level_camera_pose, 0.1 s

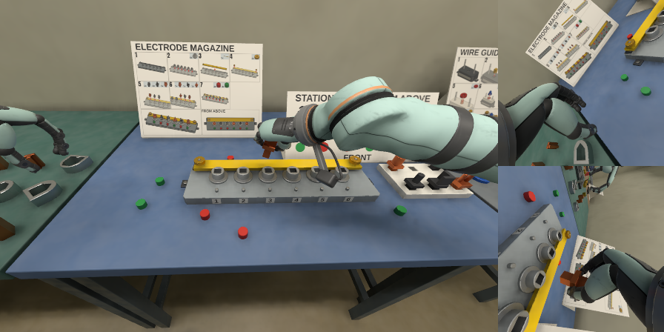R 51 226 335, 2 79 61, -94 -18 28, 13, tips 13 22 104, 13 57 105, 5 38 53. L -358 204 252, 0 100 0, -16 0 -99, 35, tips 13 -15 105, 17 -63 106, 4 -63 105. Base. Head -3 18. Camera 341, 1 65 76, 100 -2 0
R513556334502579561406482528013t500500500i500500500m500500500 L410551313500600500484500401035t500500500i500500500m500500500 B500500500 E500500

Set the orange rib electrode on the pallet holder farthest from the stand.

R501558332501574568402487515000t501517495i502483495 Lt500501500m500499500
